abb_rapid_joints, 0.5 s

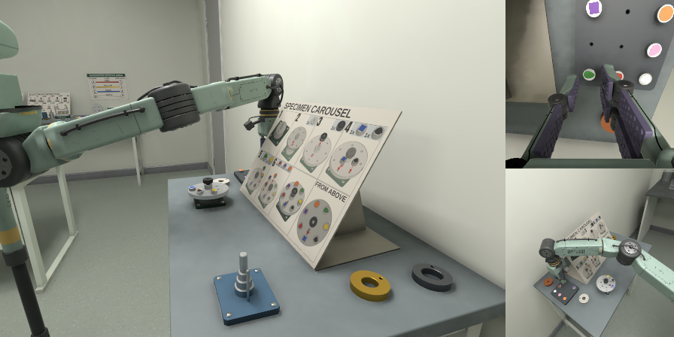R joints 16 106 -94 55 104 -98 36, 865 130 64, -1 -4 -100, -7 100 -4, 27. Torso joints 569. Base. Camera 548 -728 308, 28 92 -28, 96 -29 -1
MoveAbsJ [15.9,106.0,-94.1,55.1,103.8,-97.6,35.5], vmax, fine, tool0;
g_MoveTo 26.9;
Set_torso [568.5];
Set_base [0.0,0.0,0.0];

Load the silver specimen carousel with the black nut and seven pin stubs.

MoveAbsJ [16.5,104.9,-94.3,56.6,102.8,-96.4,36.1], vmax, fine, tool0;
